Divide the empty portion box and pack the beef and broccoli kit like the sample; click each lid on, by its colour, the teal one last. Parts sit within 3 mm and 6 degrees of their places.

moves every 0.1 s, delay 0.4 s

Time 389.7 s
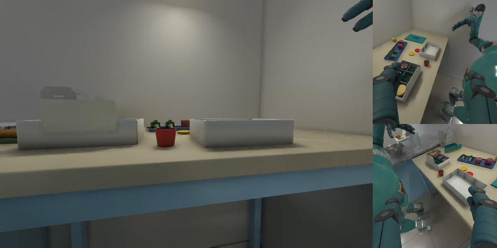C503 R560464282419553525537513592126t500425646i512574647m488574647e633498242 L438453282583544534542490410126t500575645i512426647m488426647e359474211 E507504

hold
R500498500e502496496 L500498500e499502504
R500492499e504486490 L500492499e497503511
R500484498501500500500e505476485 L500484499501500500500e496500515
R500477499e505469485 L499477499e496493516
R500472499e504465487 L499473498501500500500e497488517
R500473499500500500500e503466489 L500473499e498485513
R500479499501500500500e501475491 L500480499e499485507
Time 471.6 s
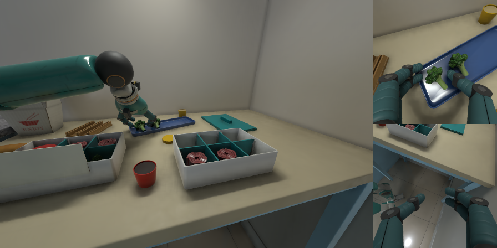C521 R592525255471577557578485560039t500471646i512527646m488528647e618475147 L456541359489574566599515500040t500529645i512472646m488472646e393507295 E532520

Li500503500
hold
hold
hold
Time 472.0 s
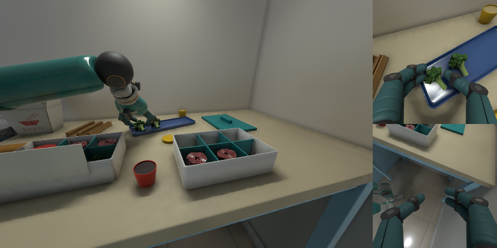C521 R592525255471577557578485560039t500471646i512527646m488528647e618475147 L456541359489574566599515500032t500525645i512477646m488475646e393507295 E532520

L500492500
L500482500
L500469500
L501462499500502500500e500481508
L505461495500507500500
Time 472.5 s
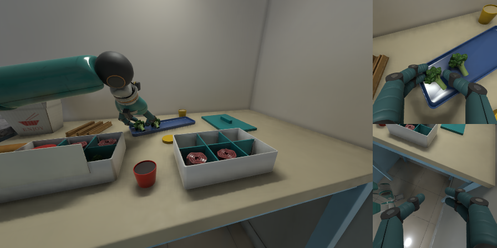C521 R592525255471577557578485560039t500471646i512527646m488528647e618475147 L456541359488574566599515500030t500524645i512479646m488474647e393507295 E532520

L509468491500512500500
L512483488500515500500
L513495487500518500500
L514501487500519500500
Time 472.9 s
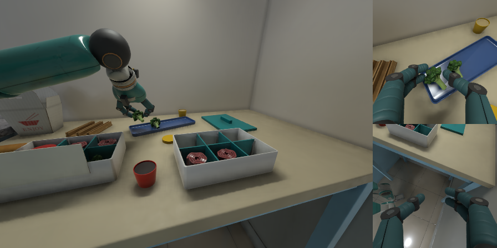C521 R592525255471576558578484560039t500471646i512527646m488528647e618475147 L457527359490574567599515498030t500524645i512479646m488474647e393500298 E532520

L514500487500519500500
L514500487500519500500e488492493
L514501487500519500500e489492493
L514501487500518500500e490494493
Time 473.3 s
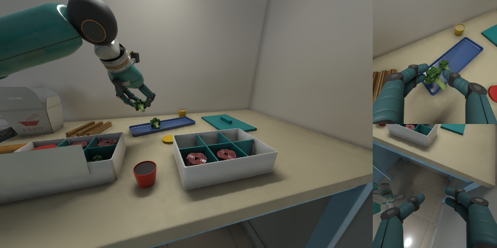C521 R587523260472576558579485559039t500471646i512527646m488528647e612473153 L459519361507574567595515473030t500524645i512479646m488474647e384494304 E532520

L514500487500518500500
L514501487500519500500
L514501487500519500500
L514500487500519500500
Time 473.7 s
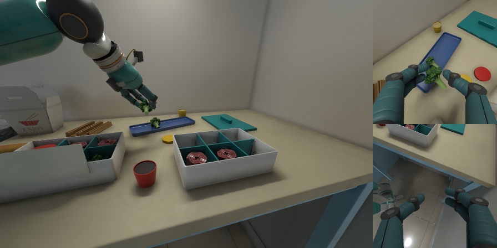C521 R592525255471577557578485560039t500471646i512527646m488528647e618475147 L469521348524574562585515449030t500524645i512479646m488474647e384494292 E532520

L514501487500519500500
L514501488500519500500
L515501488500519500500
L515501488500519500500
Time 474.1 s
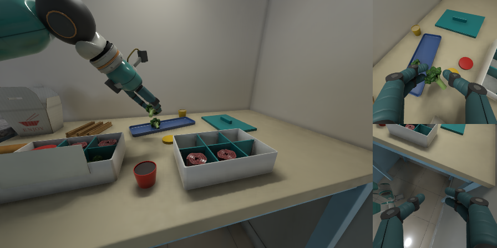C521 R587523260472577558579485559039t500471646i512527646m488528647e612473153 L472519350541574553567515427030t500524645i512479646m488474647e377490299 E532520

L515500487500519500500
L515500488500519500500
L515501488500518500500
L515501488500518500500
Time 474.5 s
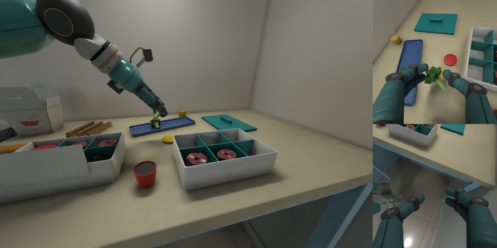C521 R587522260472577558579485559039t500471646i512527646m488528647e612473153 L479520344554574539544515411030t500524645i512479646m488474647e377489299 E532520

L515501488500519500500
L515500488500519500500
L515500488500519500500
L515500488500519500500
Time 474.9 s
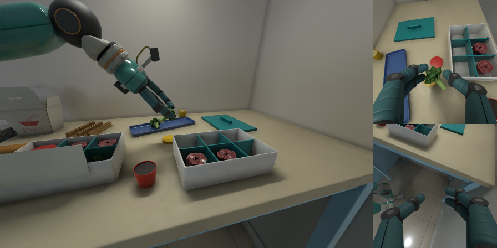C521 R587523260472577558579485559039t500471646i512527646m488528647e612473153 L485520338563574523518515403030t500524645i512479646m488474647e380489301 E532520

L515501487500519500500
L515501488500519500500
L515501488500519500500
L515502489500518500500
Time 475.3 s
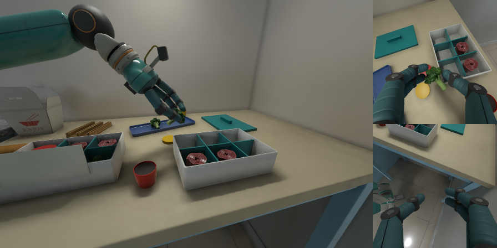C521 R587522260472577558579484559039t500471646i512527646m488528647e612473153 L492520332567574505490515402030t500524645i512479646m488474647e386492305 E532520

L514504490500516500500
L510508492500512500500
L506510495501507500500
L503507498500503500500
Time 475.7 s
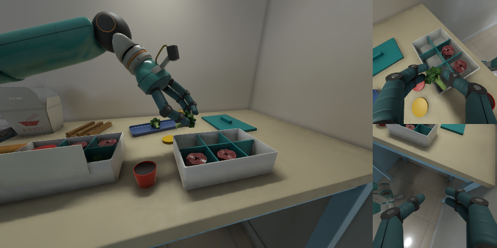C521 R587523260472577558579485559039t500471646i512527646m488528647e612473153 L499520327565574486463515408030t500524645i512479646m488474647e394496310 E532520

L501503500500501500500
hold
L500500500
L499500500
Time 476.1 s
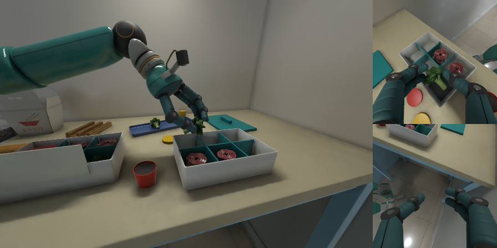C521 R587522260472577558579485559039t500471646i512527646m488528647e612473152 L502524323562574476449515415030t500524645i512479646m488474647e399499311 E532520

L496502500500499500500
L492505500500498500500
L492509500
L493511500500499500500
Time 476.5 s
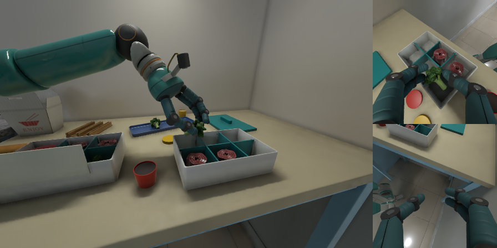C521 R587522260472577558579485559039t500471646i512527646m488528647e612473152 L502524323562574476449515415030t500524645i512479646m488474647e399499311 E532520

L496511500t500498500m500506499
L499509500
L500506500
hold
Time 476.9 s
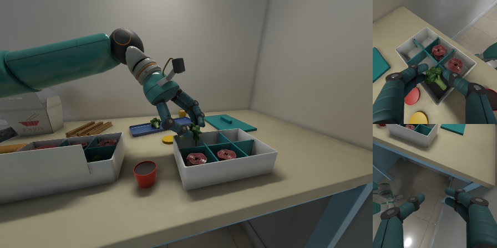C521 R587523260472577558579485559039t500471646i512527646m488528647e612473153 L499528323563574477451515414030t500524645i512479646m488474647e396500309 E532520

hold
hold
Lt500498500m500502500
Lt500499500m500500501
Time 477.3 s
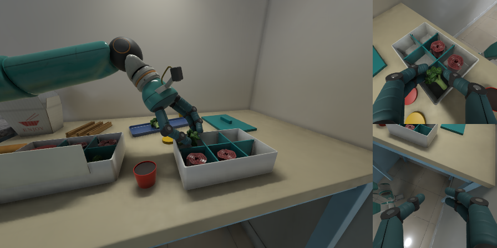C521 R587522260472577558579485559039t500471646i512527646m488528647e612473152 L499530323563574477451515414030t500525646i512479646m488475647e395501308 E532520

Lt500502500i500498500m500499500
Lt500503500i500497500m500498499
Lt500503500i500497500m500498499
Li500496500m500499500
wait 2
